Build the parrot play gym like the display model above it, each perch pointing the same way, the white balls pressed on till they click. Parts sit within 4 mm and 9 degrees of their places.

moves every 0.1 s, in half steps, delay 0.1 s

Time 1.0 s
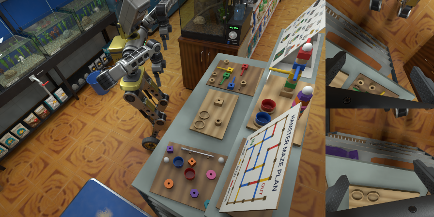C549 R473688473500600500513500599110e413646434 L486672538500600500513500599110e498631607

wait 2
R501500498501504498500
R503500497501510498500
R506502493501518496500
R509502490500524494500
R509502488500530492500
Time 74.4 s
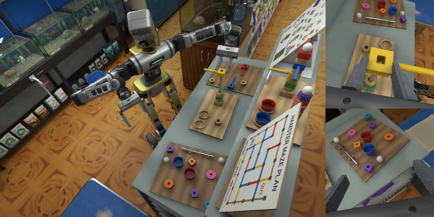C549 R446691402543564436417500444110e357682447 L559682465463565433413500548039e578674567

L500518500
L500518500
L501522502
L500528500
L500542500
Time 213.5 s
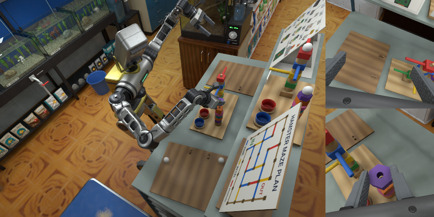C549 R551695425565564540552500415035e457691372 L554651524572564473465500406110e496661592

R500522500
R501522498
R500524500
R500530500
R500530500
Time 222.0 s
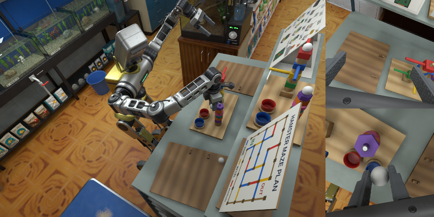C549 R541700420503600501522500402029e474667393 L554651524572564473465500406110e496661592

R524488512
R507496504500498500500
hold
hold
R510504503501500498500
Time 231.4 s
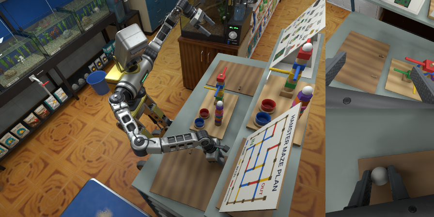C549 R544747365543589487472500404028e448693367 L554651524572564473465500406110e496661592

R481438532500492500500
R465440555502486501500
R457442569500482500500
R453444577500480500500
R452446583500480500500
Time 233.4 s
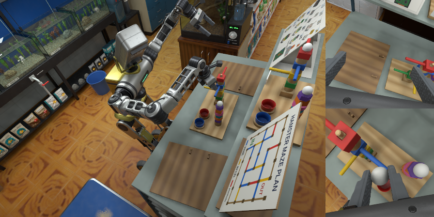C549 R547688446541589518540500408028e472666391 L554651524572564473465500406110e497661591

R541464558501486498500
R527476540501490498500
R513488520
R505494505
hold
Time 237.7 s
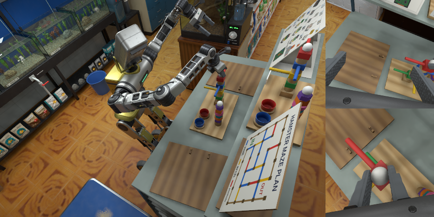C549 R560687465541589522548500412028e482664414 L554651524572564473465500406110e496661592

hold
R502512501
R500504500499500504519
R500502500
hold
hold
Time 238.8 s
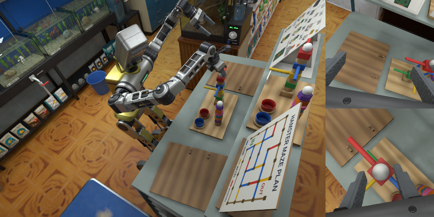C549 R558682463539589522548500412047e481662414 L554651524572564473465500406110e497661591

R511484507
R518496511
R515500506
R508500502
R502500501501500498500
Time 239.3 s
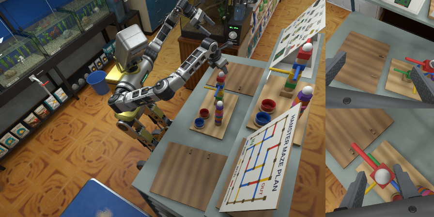C549 R560680465539589522548500412047e482660419 L554651524572564473465500406110e496661591

R500500500501500498460
R500500500500500500460
R500500500500500500460
R500500500500500500486
R500502500
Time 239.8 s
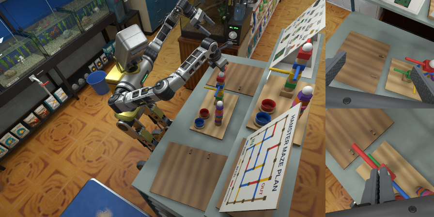C549 R560680465540589522548500412000e482660419 L554651524572564473465500406110e496661591

R500506500
R500510500
R500512500
R500512500
hold
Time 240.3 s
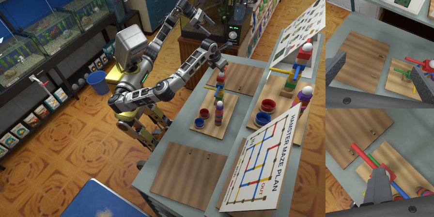C549 R560681465540589522548500412000e482660418 L554651524572564473465500406110e496661591

hold
hold
R502518499
R502522501
R504526501
R504530499
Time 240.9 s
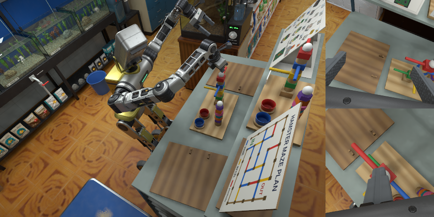C549 R560681465541588522548500412000e482661417 L554651524572564473465500406110e496661592

R504530499
hold
hold
R504512499
R501492498
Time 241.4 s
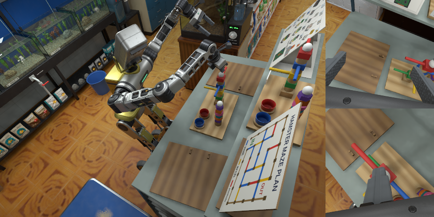C549 R560681465541588523548500412000e482661417 L554651524572564473465500406110e496661592

R495462495
R481432485500502500540
R464434462499510496540
R453450436500518492540
R445462418501522490540
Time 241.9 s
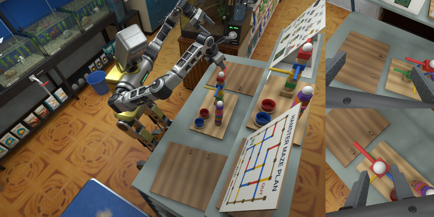C549 R555669459543588520544499410046e479655417 L554651524572564473465500406110e497661591

R440468414501524488540
R438480414501524488534
R438492412501524490500
R439506410501524490500
R438518412501524490500
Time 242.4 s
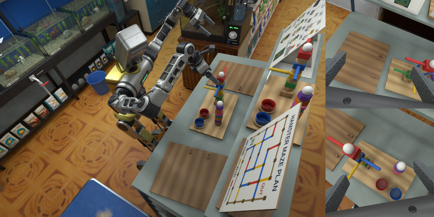C549 R539663436556583509522496403110e465654390 L554651524572564473465500406110e496661592

R438526412501524490500
R438528414501524490500
R438528414501524490500e417528437
R438528412501524490500e411530444
R436528411501524490500
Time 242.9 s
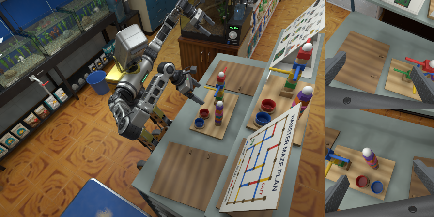C549 R522670412565576496499496400110e445661370 L554651524572564473465500406110e496661592

R438528412501524490500
R438526414501524490500
R436526413501524490500
R436526413501524490500
R441526417501524490500
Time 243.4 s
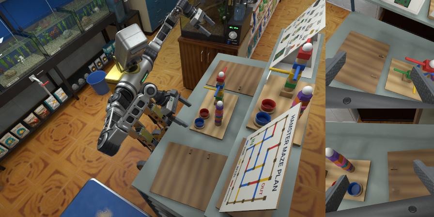C549 R505677388570569482476498403110e419672360 L554651524572564473465500406110e496661592

R454520432500520492500
R467514452500514494500
R483508477
R494504492
R500500500
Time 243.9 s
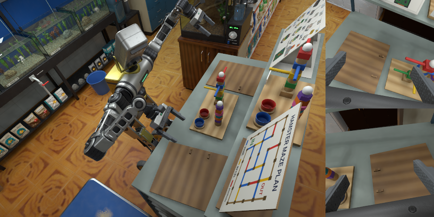C549 R496681375572564472464500407110e401680359 L554651524572564473465500406110e496661592

hold
hold
hold
hold
hold
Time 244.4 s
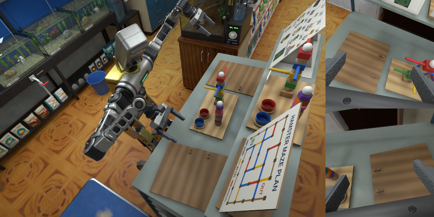C549 R496681375571564472464500407110e401680359 L554651524572564473465500406110e496661592

hold
hold
hold
hold
hold
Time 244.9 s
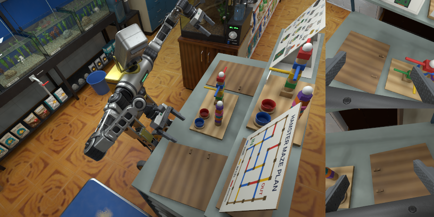C549 R496681375571564472464500407110e401680359 L554651524572564473465500406110e496661592

done
